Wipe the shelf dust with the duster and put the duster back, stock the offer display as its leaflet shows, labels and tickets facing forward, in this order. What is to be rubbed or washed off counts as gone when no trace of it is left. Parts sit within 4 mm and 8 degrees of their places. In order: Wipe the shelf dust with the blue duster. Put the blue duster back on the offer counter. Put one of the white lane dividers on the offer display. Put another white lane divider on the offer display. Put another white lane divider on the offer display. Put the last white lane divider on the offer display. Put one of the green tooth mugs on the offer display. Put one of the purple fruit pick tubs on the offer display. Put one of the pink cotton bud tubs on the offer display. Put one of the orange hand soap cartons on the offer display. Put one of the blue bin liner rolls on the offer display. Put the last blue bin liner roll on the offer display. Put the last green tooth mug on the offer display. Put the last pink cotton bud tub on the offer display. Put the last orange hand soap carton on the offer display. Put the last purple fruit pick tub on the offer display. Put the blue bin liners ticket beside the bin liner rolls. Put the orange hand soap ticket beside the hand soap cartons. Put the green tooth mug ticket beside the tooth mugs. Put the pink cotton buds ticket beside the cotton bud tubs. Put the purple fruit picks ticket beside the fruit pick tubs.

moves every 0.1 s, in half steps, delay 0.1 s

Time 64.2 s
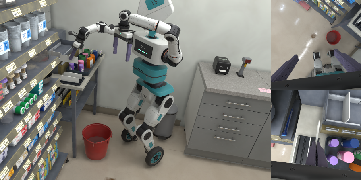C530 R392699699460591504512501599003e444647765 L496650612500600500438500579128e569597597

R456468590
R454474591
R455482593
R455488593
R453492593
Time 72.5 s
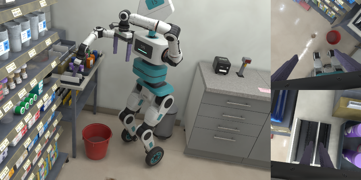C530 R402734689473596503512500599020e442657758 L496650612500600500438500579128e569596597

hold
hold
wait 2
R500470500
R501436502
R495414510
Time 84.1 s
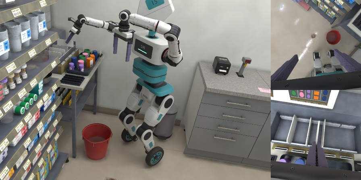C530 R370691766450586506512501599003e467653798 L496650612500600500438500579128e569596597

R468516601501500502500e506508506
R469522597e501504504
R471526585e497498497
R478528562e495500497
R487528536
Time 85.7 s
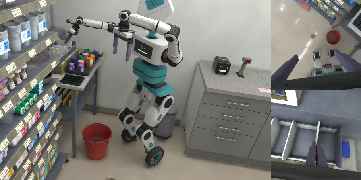C530 R359705799450586506513500599003e467655798 L496650612500600500438500579128e569597597

R499520498
R500516500
R500508500
hold
R499502498
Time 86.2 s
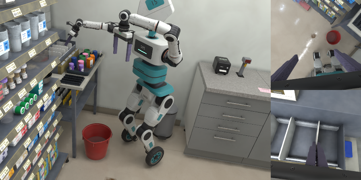C530 R359709798450587506512500599003e468655798 L496650612500600500438500579128e569597597

R500502500
R500502500500500500519
R499502498 L500500500
R500502500
hold
R500494500
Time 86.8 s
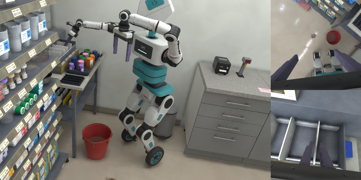C530 R359710798450586506512500599022e468655798 L496650612500600500438500579128e569597597

R500470500
R503444501
R516442503501510502500
R530454507501522504540
R548476512501530504540
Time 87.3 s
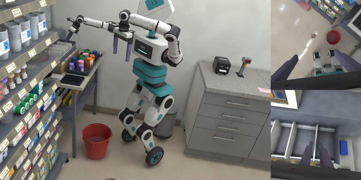C530 R361699799450586509518500598022e468655799 L496650612500600500438500579128e569597597

R563494511501534504540
R567504512502536506540
R566510514502538506523e541512522
R564516515503538503500e533510517
R563518513503536503500e530508513
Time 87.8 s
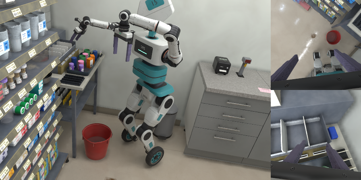C530 R380698803452582530553500585073e482657808 L496650612500600500438500579128e569597597

R563518511503536503500
R564520510503536503500
R565524512503536501500
R563526513503536501500
R561530512505536503500
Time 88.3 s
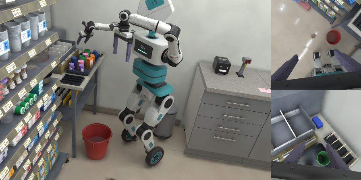C530 R398704806462579548579500562073e489657811 L496650612500600500438500579128e569597597

R558530510505532503500
R542528507503524501500e502506499
R525524505500518500500
R511514501
hold
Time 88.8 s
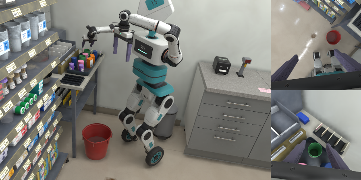C530 R408711808472578557590500544073e490658811 L496650612500600500438500579128e569597597

hold
hold
R497522503
R496542506500502500500
R497548505
R498548501
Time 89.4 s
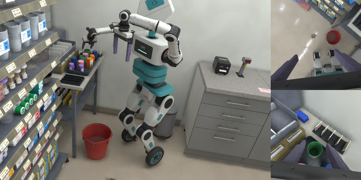C530 R408716809473578557590500543073e489657811 L496650612500600500438500579128e569597597

R500538500
R500526500
R500512500
hold
R500500500
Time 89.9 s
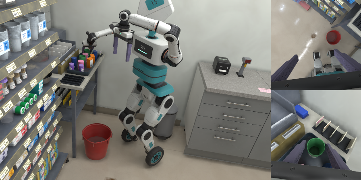C530 R408724809473578557590500543073e488657810 L496650612500600500438500579128e569597597

R500500500500500500478
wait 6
R500500500500500500495
hold
hold
R500470500e507510502
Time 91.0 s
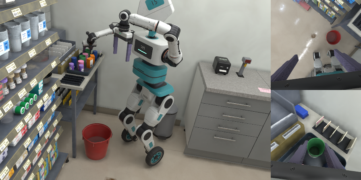C530 R408725809473578557590500543055e488657810 L496650612500600500438500579128e569597597

R499438496500498500500
R490418489500488500500
R479408480502478499500
R465412463502474499500
R452420449500470500500e468502487
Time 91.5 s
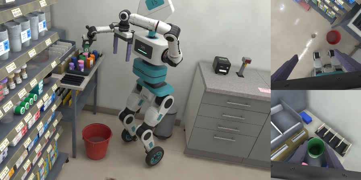C530 R404705805466578553584500554055e489657811 L496650612500600500438500579128e569597597

R444430438500468500500e456502481
R438436432500468500500
R435444429501468502500
R433452425501466502500
R432460421501464502500
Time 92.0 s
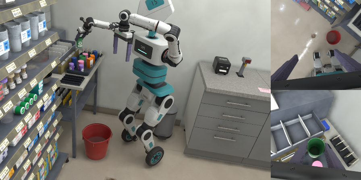C530 R390688789453578542566500575055e478656805 L496650612500600500438500579128e569597597

R431464419500464500500
R429470418500466500500
R428474416499466503500
R428482416499466503500
R428486416501466502500
